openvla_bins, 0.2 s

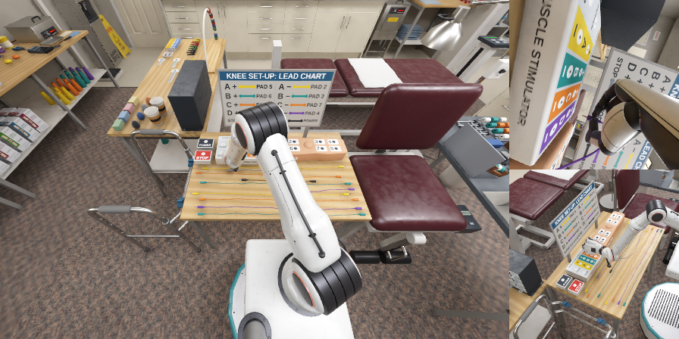R 33 -187 1035, 79 -19 58, -52 -71 47, 0, tips 25 55 155, 26 80 156, 9 64 89, -15 61 79, -31 60 72. Base. Head 0 54. Camera 864, 0 -58 -81

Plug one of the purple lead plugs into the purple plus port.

134 129 135 126 133 130 1 128 128 128 128 128 128 128 128 128 128 128 128 128 128 128 128 128 128 128 128
